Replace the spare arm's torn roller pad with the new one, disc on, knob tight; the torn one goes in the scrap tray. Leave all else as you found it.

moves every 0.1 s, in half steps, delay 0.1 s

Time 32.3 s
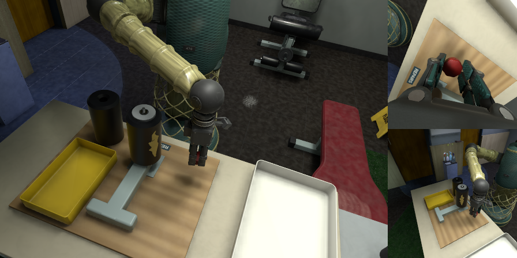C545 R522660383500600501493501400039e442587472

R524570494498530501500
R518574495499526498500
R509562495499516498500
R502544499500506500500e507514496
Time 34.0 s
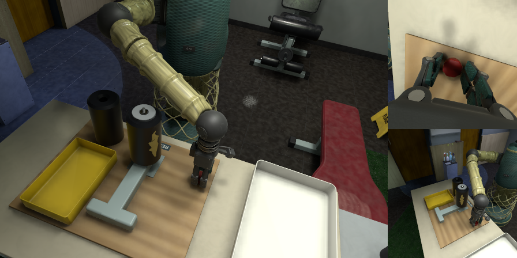C545 R528682382500600500467500406052e448596468

R499470503498502501500
R497440504496504502505
R494416510492512502500
R488412516488522502509
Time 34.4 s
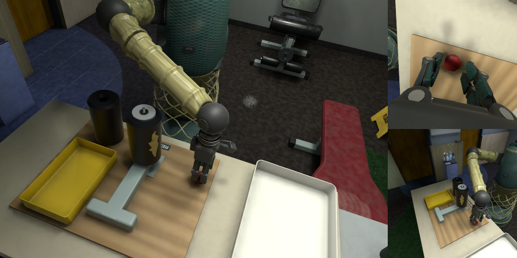C545 R527674382499600498465498407052e447593469

R485422518483530502500
R484434520481532503513
R487440521481532503500
R484440520480530502507
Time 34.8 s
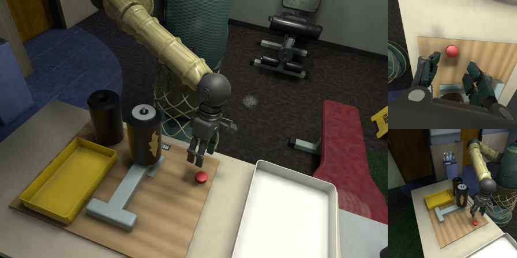C545 R524658386495599486445486417066e443577476

R484442520479530500500
R484442520479530500504
R485442522481530499500e497432545
R485442522480530497503
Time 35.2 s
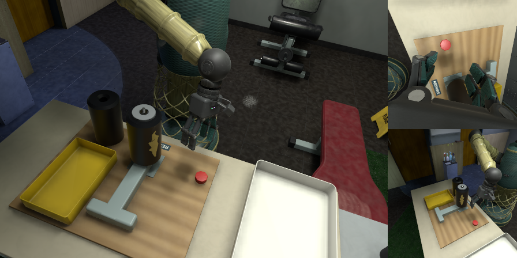C545 R520646390490596472428474435073e440563484

R482442521477530496500
R478444519477530496504
R476446518478528494500
R476448518477528492500
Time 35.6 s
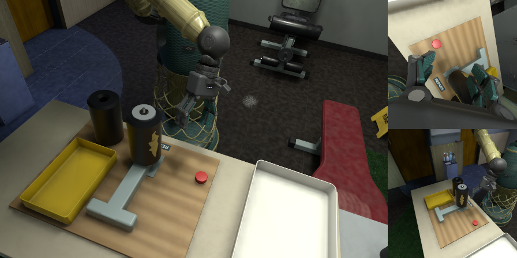C545 R516633395485590460415468458080e439549495

R470450516477528492500
R467450516477526492500
R467452514476526490500
R463454516476526490500
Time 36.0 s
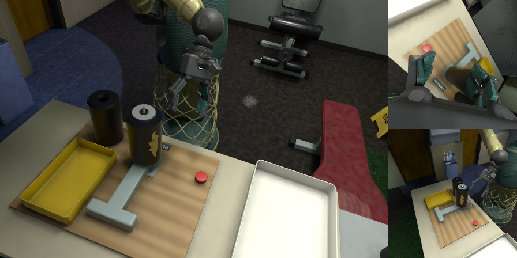C545 R509623398482583448407468482080e436539506

R459456513476526490500
R457458512475526488500
R454462512474524487500
R451462511474522487500
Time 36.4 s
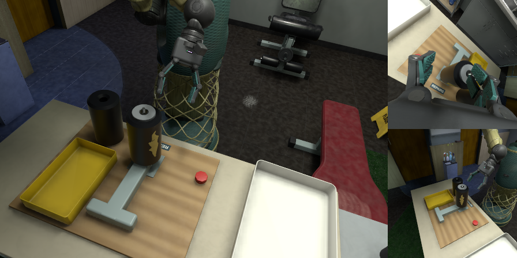C545 R500613401478574437403476506080e434530517

R450462509474522487500
R450466509473522485500
R450476505475520484500e488480541
R450488500476518486500
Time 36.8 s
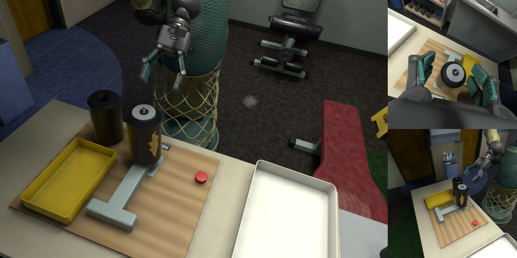C545 R489606403475563427404490525080e430525527

R461512492483512489500
R476534486490508494500
R488530486
R496516493
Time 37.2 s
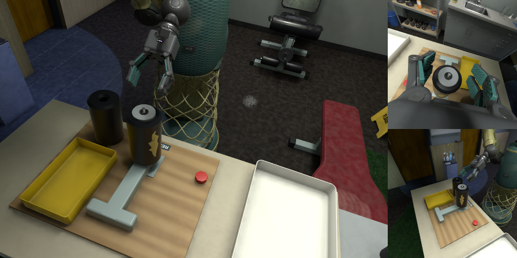C545 R481610401472557423406500534080e428524530

hold
R501500502
hold
hold
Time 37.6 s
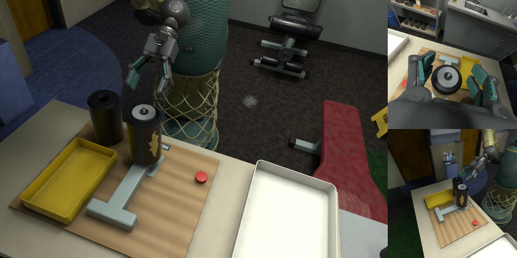C545 R481611400472557423406500534080e429524529

hold
hold
R499518494
R496536489500500500497
R493548483
